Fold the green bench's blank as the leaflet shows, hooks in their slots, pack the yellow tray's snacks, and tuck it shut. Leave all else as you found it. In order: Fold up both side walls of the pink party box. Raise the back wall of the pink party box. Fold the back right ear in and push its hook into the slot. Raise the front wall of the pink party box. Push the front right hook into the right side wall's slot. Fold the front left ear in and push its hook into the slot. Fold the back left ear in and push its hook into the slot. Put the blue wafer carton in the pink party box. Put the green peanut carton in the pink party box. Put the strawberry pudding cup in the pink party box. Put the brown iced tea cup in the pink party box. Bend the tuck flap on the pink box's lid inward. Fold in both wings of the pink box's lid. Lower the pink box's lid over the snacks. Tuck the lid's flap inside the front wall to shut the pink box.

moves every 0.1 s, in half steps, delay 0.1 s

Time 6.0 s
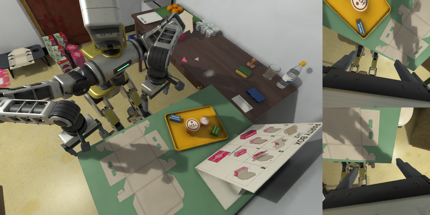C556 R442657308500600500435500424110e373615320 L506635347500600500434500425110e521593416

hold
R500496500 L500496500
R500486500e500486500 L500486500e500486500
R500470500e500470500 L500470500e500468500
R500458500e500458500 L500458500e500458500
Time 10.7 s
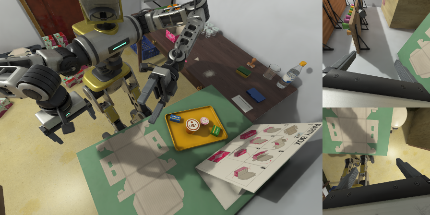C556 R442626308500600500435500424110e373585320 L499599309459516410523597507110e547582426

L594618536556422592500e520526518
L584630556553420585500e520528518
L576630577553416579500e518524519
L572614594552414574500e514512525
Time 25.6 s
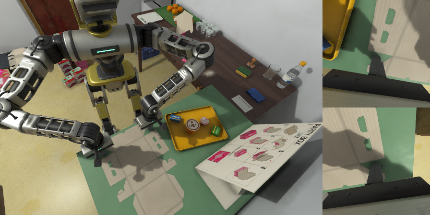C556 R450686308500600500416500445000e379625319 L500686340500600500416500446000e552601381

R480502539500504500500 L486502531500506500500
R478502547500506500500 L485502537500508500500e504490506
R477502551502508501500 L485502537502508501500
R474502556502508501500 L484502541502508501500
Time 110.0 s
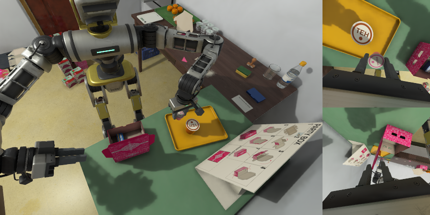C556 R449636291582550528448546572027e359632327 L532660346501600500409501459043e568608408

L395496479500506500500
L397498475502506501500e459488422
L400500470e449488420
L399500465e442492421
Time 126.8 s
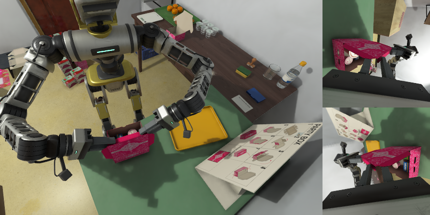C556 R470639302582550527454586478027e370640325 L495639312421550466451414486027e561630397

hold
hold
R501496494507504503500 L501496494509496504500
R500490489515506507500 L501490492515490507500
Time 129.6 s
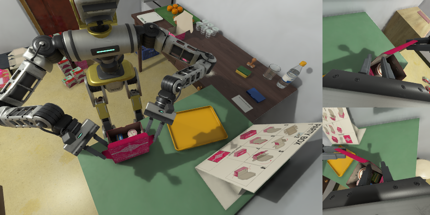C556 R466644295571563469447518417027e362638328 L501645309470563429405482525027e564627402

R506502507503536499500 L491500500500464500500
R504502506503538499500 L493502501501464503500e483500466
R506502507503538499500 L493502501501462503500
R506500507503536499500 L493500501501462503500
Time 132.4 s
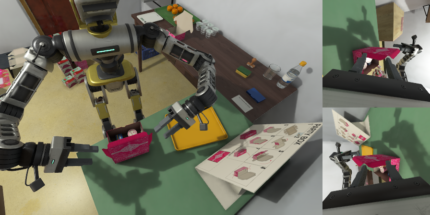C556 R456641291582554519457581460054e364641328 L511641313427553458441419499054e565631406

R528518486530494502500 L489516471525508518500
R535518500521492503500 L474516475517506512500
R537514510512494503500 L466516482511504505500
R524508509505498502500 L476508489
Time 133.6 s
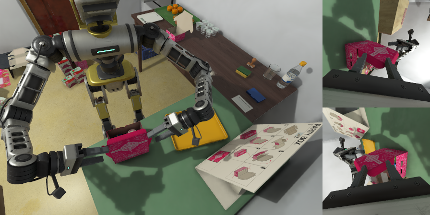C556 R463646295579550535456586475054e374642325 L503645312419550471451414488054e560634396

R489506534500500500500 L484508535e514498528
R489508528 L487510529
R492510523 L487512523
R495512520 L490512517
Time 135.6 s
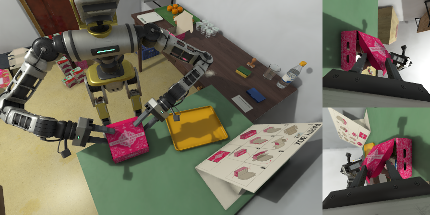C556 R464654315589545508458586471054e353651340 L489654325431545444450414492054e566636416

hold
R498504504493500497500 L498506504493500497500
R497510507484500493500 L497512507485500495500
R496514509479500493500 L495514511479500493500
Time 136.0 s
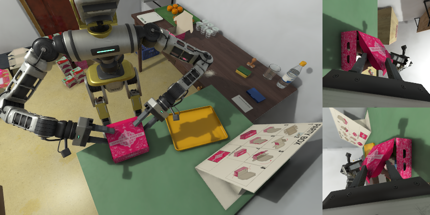C556 R463654315590544506460586468054e352651341 L489654326432544442448415496054e566636417

R496516509479500493500 L495516511478500490500
R496514509480500491500 L496516509480500491500
R495512506484498493500 L499512508483500494500
R486508496491498496500 L511506509
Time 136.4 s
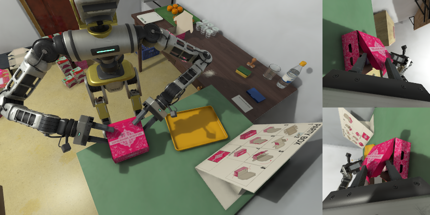C556 R462658317592539500465582454054e348653346 L488658328434539435443418508054e566638421

R479506488497498501500 L524504509500500500500e509480519
R486508483499488508500 L524502509505504498500
R499510482495478511500 L520500509510506498500
R506510481493470515500 L518500508512508497500
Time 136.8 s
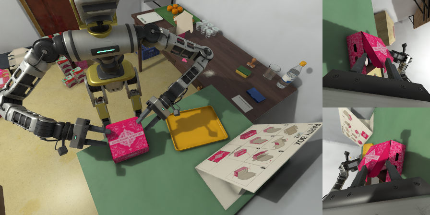C556 R459659314591541504466579449054e347652347 L492658330434540437442419509054e568635425

R508510482493468516516 L517498512512510497500
R507510479493468516500 L517498512512510497500
R507510479491468516500 L515500511512508497500
R507510479491468516500 L512500512510508498500
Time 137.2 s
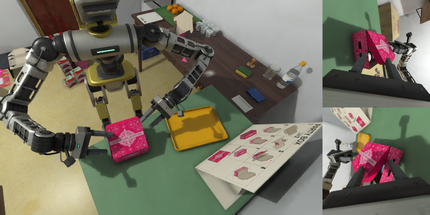C556 R461661310582552523471572437070e357652338 L496658332431547445441420506054e568633426

R507512479489470515500 L510500516510506498500
R507512479487474509500 L501502527511504496500
R510512478486480502500 L488504541511504494500
R513512475483482494500 L474508556512500492500
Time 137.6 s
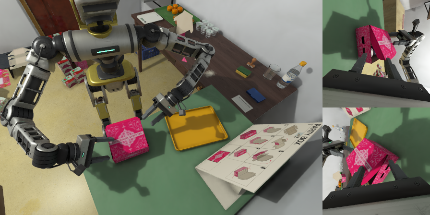C556 R463664305571561534481564426070e368649331 L497658337430553452439421502054e569631427

R519512478480482491518 L467512564510498492460
R525508489484486493500 L461512546510498493460
R534504502487490494500 L457510522510496493460
R554502520491494496500 L440512497512496492486
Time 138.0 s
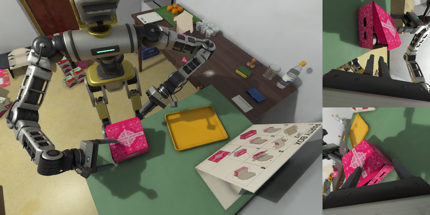C556 R467666302570562535493555417088e375649328 L490661348434561456435425494014e570629431

R569500536493494497500 L421516481513498491500e480534394
R571500537493494497500 L413512474510498492500
R562500533493494497500 L418506472506498492500
R546500530491494496500e525500498 L439504475
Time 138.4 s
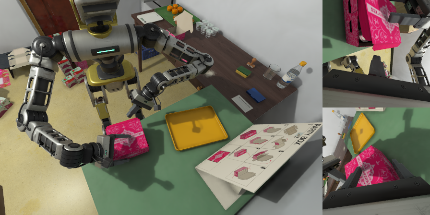C556 R482666309570562535499550413088e383651327 L473663344439568460430430488000e565635411

R530502525491494496500 L465502480
R514500513495496498500 L485502489
R505500504
R500500500
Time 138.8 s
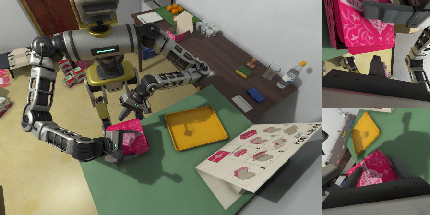C556 R487666313570562535504546411088e387651327 L466664340440569460429431487000e560639399

hold
L501500498
R499500502 L504502491500498500500
R498500504500498500500 L507506484
R498500504 L506510483
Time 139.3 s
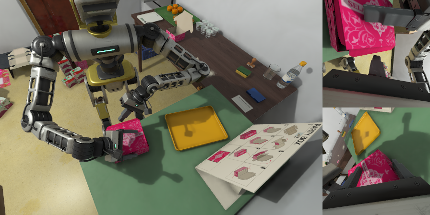C556 R487666314570562535504546411088e387651327 L466664339440569459429431486000e559639399

R499500502498498499500 L505514485
L507512485
R499502502496498498500 L507510484
R498506504491492496500 L506504487
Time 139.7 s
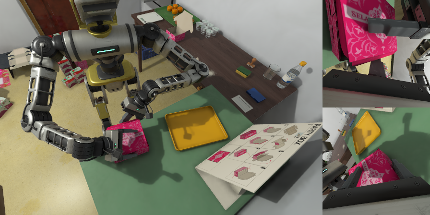C556 R487666314570562535505545411088e387651327 L468667336440569460429431486000e559640399

R497512507485486493500 L503500493
R497516507484486493500 L500496500
R498516505485488493500 L496496509
R498514504490490498500 L492492518
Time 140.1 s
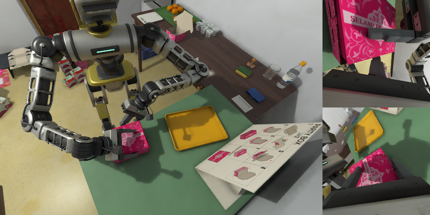C556 R487667315571561535515535408088e386652328 L468668335440569460429431486000e559640399

R499512502494492499500 L491490524
R501510503494494499500 L490486526
R502504501495496498500 L489488528
L493492516
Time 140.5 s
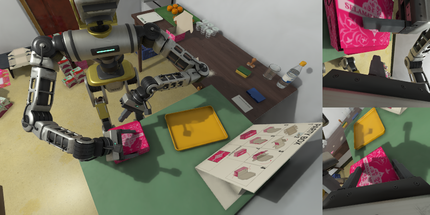C556 R487669315570562535520530407088e386653329 L466665341440569459429431486000e559640400

L498498505
L499500502500500500500
hold
L500502500502500501500
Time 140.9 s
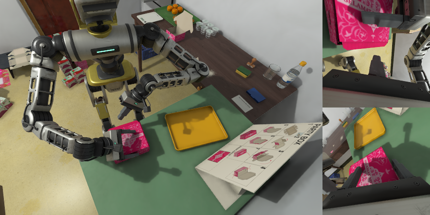C556 R487669315571561535521530407088e386653329 L465664342440569459429431486000e559640400

R501498498505504504500 L501506498511500505500
R502494496512510508500 L499510497520498509500
R504488495516514509500 L500514496526498510500
R503486497518514508500 L502516496528498511500
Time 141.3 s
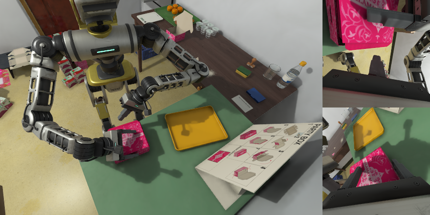C556 R487668314570562536515536408088e387653328 L465666342438570466432430478000e559640400

R503490497515510507500 L503512493520498509500
R503494499507506503500 L505508489513500506500
L506504487505500502500
L507502485
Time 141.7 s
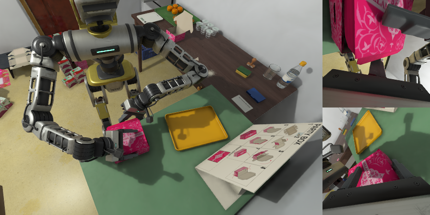C556 R488666314570562536507544411088e388651327 L466668340434571475437430468000e558641398

L506502487495500498500
L505502489489500495500
L503502493480500491500
R500500500502500501500 L502502495473500488500
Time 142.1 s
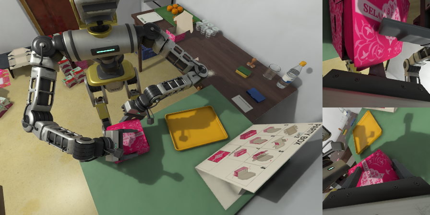C556 R487666314570562536507544411088e388652327 L467669337436571471435430472000e558641398

L502502496467500485500e507498510
R500500500 L500502500467500485500
L500500500466500487500
R500500500 L501500498468500488500
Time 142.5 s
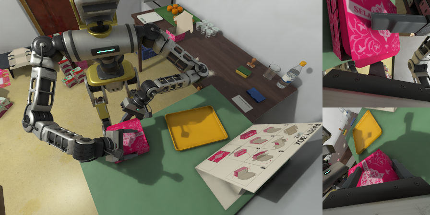C556 R487666314570561537507545411088e388652327 L467669337443568454427432489000e559641400

L502496495475500488500
L503494493482500492500
L503494493496500498500
L503496493509500504500
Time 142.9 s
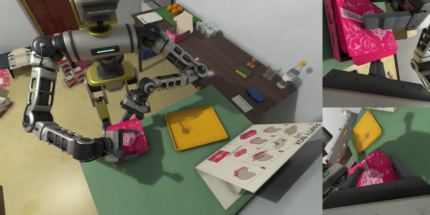C556 R487666314570561537507545411088e388652327 L468669336448564443423437500000e559644402

L503496493522500510500
R500502500498500499500 L502498495529500513500
R497504503493494497500 L502498495525498512500
R495510506487488494500 L502496495516498507500
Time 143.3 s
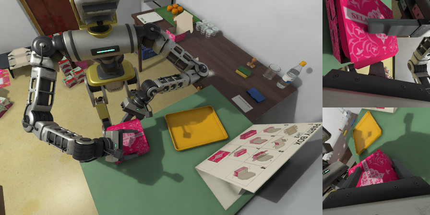C556 R488666314570561536508544411089e388652327 L468668335443568454428432489000e559641400

R496514509483486494500 L502494496509500504500
R497516512485486495500 L499492502502500501500
R498514510488488497500 L496492509
R498512504492492499500 L490492522e504494502
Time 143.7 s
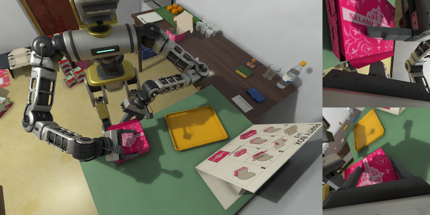C556 R487668315570561536518534408088e387653328 L468667336441569458429431485000e559640399

R500506500495494498500 L487488529
R501504498496496498500 L488488527
R501502498498498499500 L494492517
L499498506
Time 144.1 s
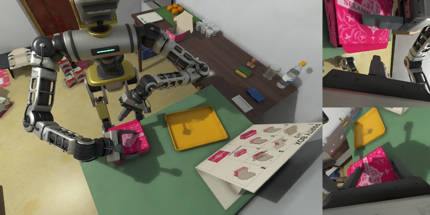C556 R487669315570562536522530407088e387653328 L465665341441569458429431485000e559639399

hold
hold
R502496501505504502500 L498504499511500505500
R503492499513510506500 L498510499520500509500
R503488497517514510500 L501514498527498512500
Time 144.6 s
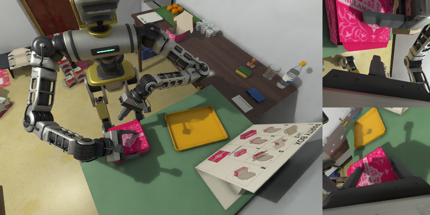C556 R487669315570562537521531407088e388653328 L465665342440570460430430483000e559639399

R503486497519516511500 L501516498529498513500
R503490497515512507500 L502512495522500510500
R501496498507506503500 L503508488511500505500
L506504487504500502500
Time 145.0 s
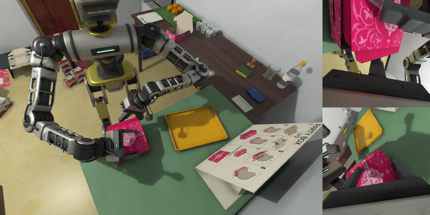C556 R488666314569562537510543410088e389652327 L465668341435571472436429470000e559640398

L506502487
L506502487496500498500
L506502487489500495500
L504502491480500491500
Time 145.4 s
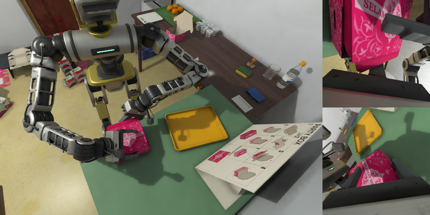C556 R488666314569562537508545411088e389652327 L466669338434571474437429469000e558640398

L504502495473500488500
L501502498469500486500
L500500500467500485500
L501500498467500485500e502506510
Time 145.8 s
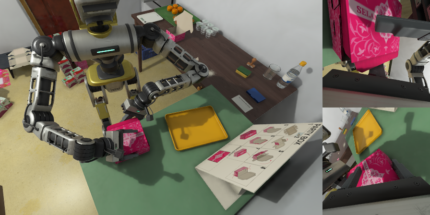C556 R488666314569562537508545411088e389652327 L467669337440570460431430482000e559641399

L501500498467500485500
L502496496473500488500
L503494493484500493500
L503496493496500498500
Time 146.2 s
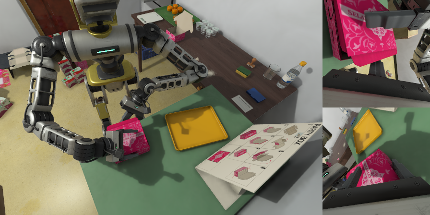C556 R488666314569562537508545411088e389652327 L467669336447564445423436498000e559643401

L503496493509498504500
L503496493522500510500
R500500500498500499500 L502498495529500513500
R499504502493494497500 L502498495525500512500
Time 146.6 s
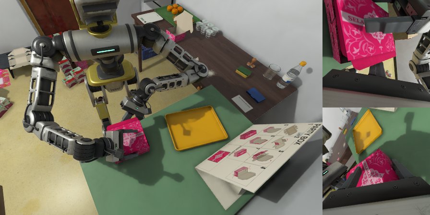C556 R488666314569562537508545411088e389652327 L468668335446566448425434494000e559641400

R498508505487488494500 L502498496518500508500
R497510507486486492500 L499498502
R498512505488488492500 L496498509e501492498
R499510502491490496500 L492494518
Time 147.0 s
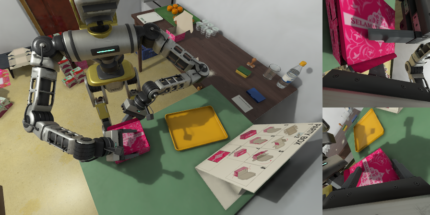C556 R487667315570561537516537408088e388652328 L468668334442569458429431485000e559639399

R500508500493494497500 L489490524
R500504500495496498500 L488488527
R500502500495496498500 L488488527
R501502498 L492492518
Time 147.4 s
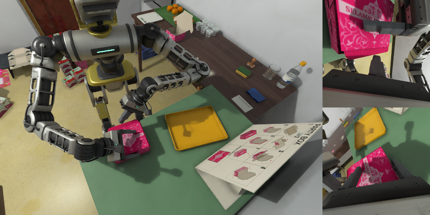C556 R487669315570561537522531407088e388653328 L466666339442569457429431485000e560638399

hold
hold
hold
R501496498507506503500
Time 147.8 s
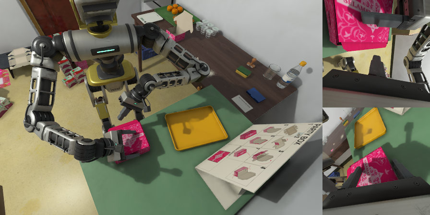C556 R487669315570562537523529407088e388653329 L465665342442569457429431485000e560638399

R503490497516512509500
R502486495521516512500
R503486493521518512500
R501488492519518511500e501486492
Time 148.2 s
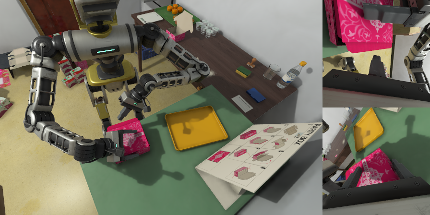C556 R488667314569562538512542410088e389652328 L465665342442569457429431485000e560638399

R501492494516516509500
R500496496509508504500
hold
R500500500500500500500
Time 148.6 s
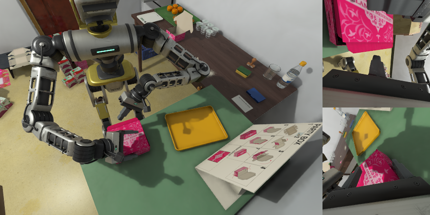C556 R488665313569562538502551414088e389650327 L465665342442569457429431485000e560638399

R500500500
hold
L501496498502500501500
L502480496509500504500
R501500503498498499500 L503466493518500508500
L507468485522498510500
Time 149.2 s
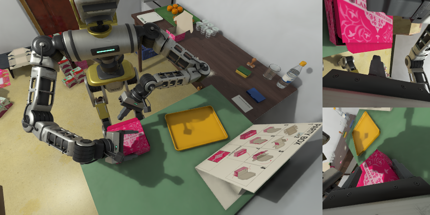C556 R488665313569562538502550414088e389650327 L465664341441569459430431484000e560637398

R499500502 L508480482520500509500
L507496484515500507500
L506510487509500504500
L502522495
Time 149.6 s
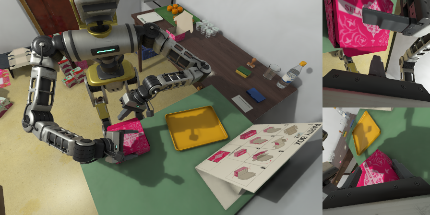C556 R488665313569562538503550413088e389650327 L467658338436571469435429472000e559634396

L500530500502500501500
L499530502
L499526502
L500520500
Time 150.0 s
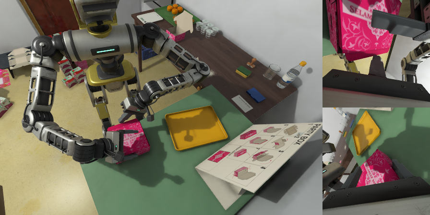C556 R488665313569562538503550413088e389650327 L467664337435571471436429471000e559637397

L500516500
L502514501
L502512501
L500508500
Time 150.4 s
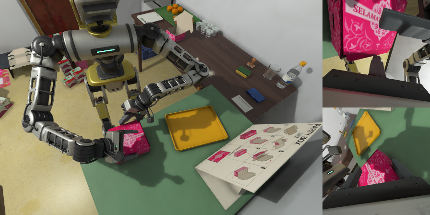C556 R488665313569562538503550413088e389650327 L467668338435571471436429471000e559639398

hold
hold
hold
hold
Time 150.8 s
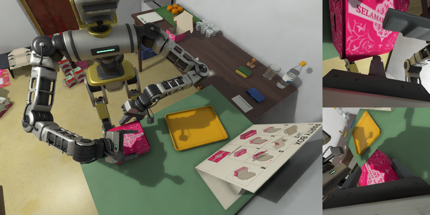C556 R488665313569562538503550413088e389650327 L467669338436571471436429470000e558639398

hold
hold
L502496495
L502494490
